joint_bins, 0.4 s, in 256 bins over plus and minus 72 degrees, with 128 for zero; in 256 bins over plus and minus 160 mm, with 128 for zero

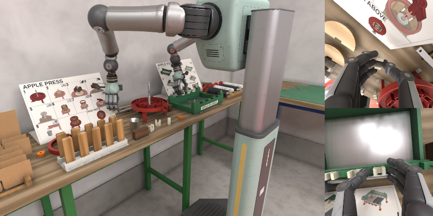R joints 90 25 -124 65 -74 29 39, 533 -260 84, -36 4 -93, 3 100 3, 40, tips 0 -29 145, 23 27 147, 0 28 147, -23 27 147. L joints 97 38 -125 87 -60 7 -95, 568 286 96, 0 1 -100, 59 -81 -1, 11, tips 0 14 145, 23 -11 147, 0 -14 147, -23 -10 146. Torso joints 832. Base. Camera -430 884 499, 67 -66 -34, -70 -71 -1

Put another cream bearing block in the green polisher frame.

129 128 128 129 128 128 128 82 128 128 128 128 128 128 128 128 128 128 128 128 128 128 128 128 128 128 128 0 128 128 128 128 128 128 128 128 128 128 128 128 128 128 128 128
